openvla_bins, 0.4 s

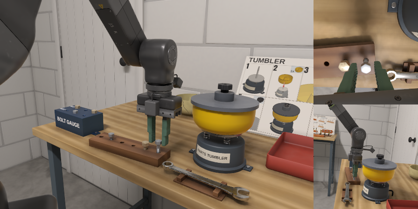R 5 93 654, -1 97 25, 86 14 -50, 30. Base. Camera 318, 1 -97 -25

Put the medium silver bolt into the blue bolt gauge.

128 123 127 128 128 128 0 128 128 128
